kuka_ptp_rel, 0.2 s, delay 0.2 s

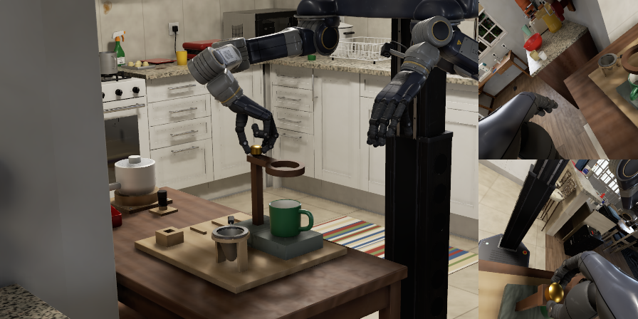R joints 0 86 -81 38 115 -107 -111, 502 3 1096, 0 1 -100, -90 44 1, 23, tips 15 27 124, 24 66 125, 6 65 124, -10 40 64, -21 39 58. L joints 88 72 -65 121 70 -86 24, 409 342 1160, 0 0 -100, -100 0 0, 96, tips 15 12 123, 21 -106 124, 4 -106 125, -13 -107 122, -28 -104 102. Torso joints 697. Base. Camera 1707 1436 1525, -61 -76 -24, -77 63 -3

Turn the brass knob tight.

R: PTP_REL {A1 2.64, A2 -0.68, A3 1.02, A4 3.50, A5 0.24, A6 2.96, A7 5.83}
R: GRIP(8.3)
R: SET_ring({ring_x 0.2, ring_y -0.1, ring_z -1.3})
R: SET_little({little_x 0.0, little_y 0.5, little_z -1.1})
L: PTP_REL {A1 -0.06, A2 0.03, A3 0.00, A4 0.04, A5 -0.02, A6 -0.02, A7 0.09}
